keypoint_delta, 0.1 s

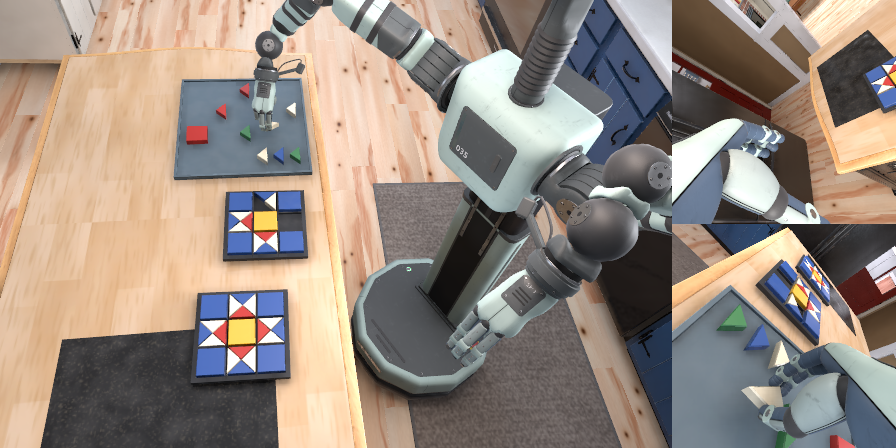R -109 963 981, 0 100 0, -13 0 -99, 18, tips 12 23 104, 20 53 106, 6 54 105, -8 36 47. L 244 606 257, 0 100 -1, 82 0 57, 81, tips 13 10 103, 18 -89 104, 3 -89 105, -11 -90 102. Base. Camera 1021, 7 82 56, 100 -8 0

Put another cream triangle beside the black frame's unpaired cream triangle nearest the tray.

R499500458491500483509500512t501509498i499495499m500496499r500500500 L500500500500500500501500500 B500500500
